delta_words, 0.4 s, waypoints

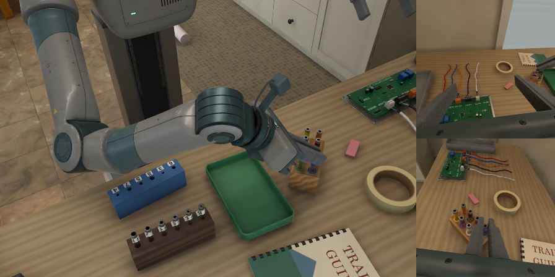R 183 550 475, 70 67 25, 34 -1 -94, 10. L 376 415 771, 23 54 -81, -90 -19 -39, 128. Camera 650, -3 72 69, 100 4 0

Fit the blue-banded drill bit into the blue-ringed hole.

R right 1 up 1 tipaway 0 open 15 L right 0 tipaway 0
